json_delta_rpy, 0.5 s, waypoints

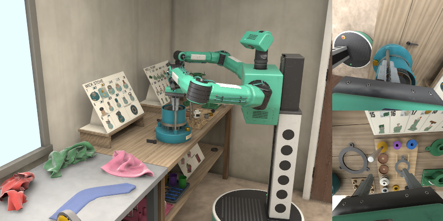R 566 -373 998, 0 0 -100, -14 -99 0, 79. L 515 178 996, 0 1 -100, 98 -21 0, 7. Base. Camera 256 2037 1570, 16 -94 -30, -99 -17 0

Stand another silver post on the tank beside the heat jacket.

{"right": {"position": {"x": -25.9, "y": 54.4, "z": 10.8}, "grip": 0.47}, "left": {"position": {"x": 3.7, "y": 5.1, "z": 27.1}, "grip": 0.16}}
